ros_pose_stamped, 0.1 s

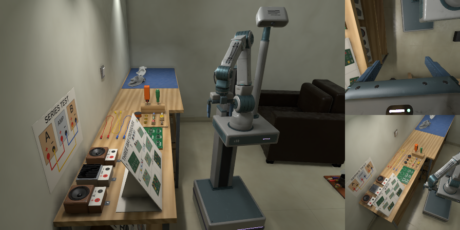R 265 -230 262, 0 0 -100, 0 100 0, 110. Base. Camera 1352 -648 779, -90 14 -42, 14 99 1
pose: {position: {x: 0.2652, y: -0.2303, z: 0.2616}, orientation: {x: 0.000, y: 1.000, z: 0.000, w: 0.000}}
gripper: {position: 0.1100}
base: {forward: 0.0000, left: 0.0000, turn_left: 0.000}

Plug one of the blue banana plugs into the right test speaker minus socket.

pose: {position: {x: 0.2652, y: -0.2302, z: 0.2615}, orientation: {x: 0.000, y: 1.000, z: 0.000, w: 0.000}}
base: {forward: 0.0096, left: -0.0002, turn_left: -0.052}
